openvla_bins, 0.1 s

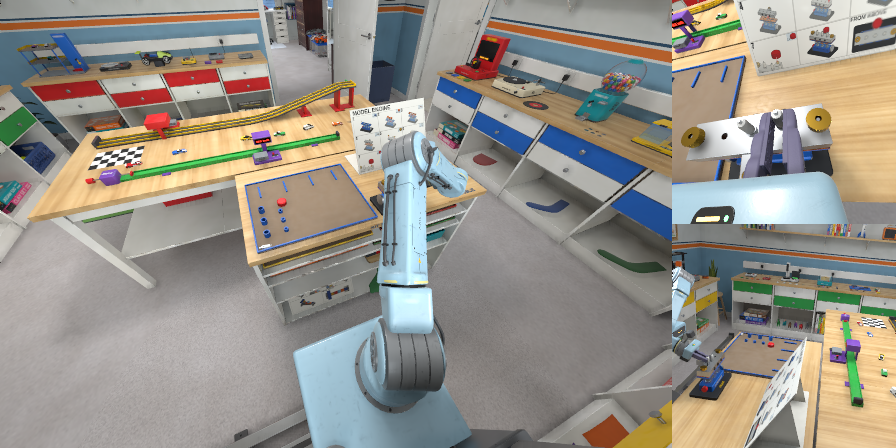R 317 -215 915, -39 -39 83, 91 -31 28, 11. Base. Camera 696, 0 -66 -75

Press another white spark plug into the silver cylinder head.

128 129 129 127 129 127 0 128 128 128
